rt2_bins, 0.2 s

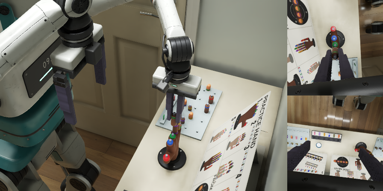R 360 -139 477, 0 0 -100, 0 100 0, 128. L 497 102 229, 0 0 -100, -100 -2 0, 16. Base. Camera 729 -650 1094, -29 65 -70, 92 40 -1

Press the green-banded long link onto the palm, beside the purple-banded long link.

0 128 128 128 128 128 128 0 128 128 128 128 128 128 255 128 128 128
